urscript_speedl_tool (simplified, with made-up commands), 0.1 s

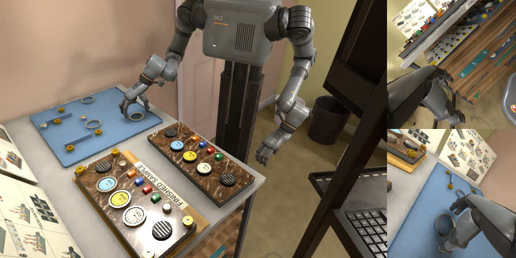R -242 613 943, -1 100 0, -91 -1 -41, 81, tips 17 -2 124, 28 96 124, 6 96 125, -13 40 67. L 334 751 817, 0 100 0, 83 0 56, 80, tips 17 2 123, 28 -94 124, 6 -95 125, -17 -96 121. Base. Camera 1533, 1 60 80, 100 -1 0

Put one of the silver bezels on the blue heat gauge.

right: speedl(in_tool([0.003, 0.001, 0.031, -0.09, -0.02, 0.00]), a=5)
right: rq_move(40)
right: set_thumb([0.000, 0.000, 0.000])
right: set_index([-0.002, -0.018, -0.001])
right: set_middle([0.000, -0.010, 0.002])
right: set_ring([0.000, 0.000, 0.000])
left: speedl(in_tool([0.000, 0.000, 0.000, 0.00, 0.00, 0.00]), a=5)
left: rq_move(42)
left: set_thumb([0.000, 0.000, 0.000])
left: set_index([0.000, 0.000, 0.000])
left: set_middle([0.000, 0.000, 0.000])
left: set_ring([0.000, 0.000, 0.000])
set_base([0.000, 0.000, 0.00])
